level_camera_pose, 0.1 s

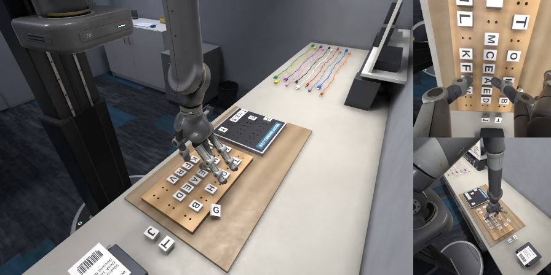R -46 499 539, 0 100 0, 81 0 -58, 38, tips 0 -32 176, 30 124 157, 0 29 178, -30 124 157. Camera 1373, -1 60 80, 100 2 0
R489625385500600500581500442038t500500500i500500500m500500500r500500500

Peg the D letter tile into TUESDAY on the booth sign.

R482626372500600500581500441038i500499501
